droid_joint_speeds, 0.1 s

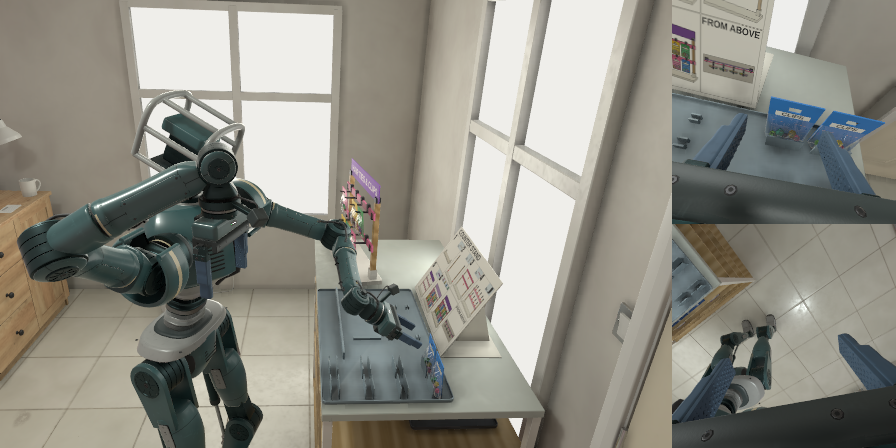R joints 166 57 -128 97 -50 115 -145, 333 -338 509, 1 0 -100, 0 -100 0, 110. L joints 70 26 -93 87 14 -81 -82, 626 159 124, 77 33 -55, 38 -92 -1, 76. Torso joints 490. Base. Camera 753 -998 933, -28 88 -38, 95 32 3

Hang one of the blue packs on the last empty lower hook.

[0.00, 0.00, 0.00, 0.00, 0.00, 0.00, 0.00, 0.00, -0.02, -0.08, 0.01, -0.15, -0.06, 0.12, 0.02, 0.31, 0.000, 0.000, 0.000, 0.00]
